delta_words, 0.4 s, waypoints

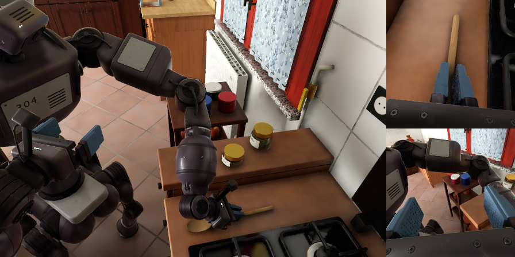R -240 346 391, 28 7 96, 96 -4 -28, 94. L 141 753 452, 80 57 21, 25 0 -97, 10. Camera 776, 0 65 76, 100 0 0

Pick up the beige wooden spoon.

R right 1 up 1 L right 1 up 39 away 2 tipaway 0 close 10
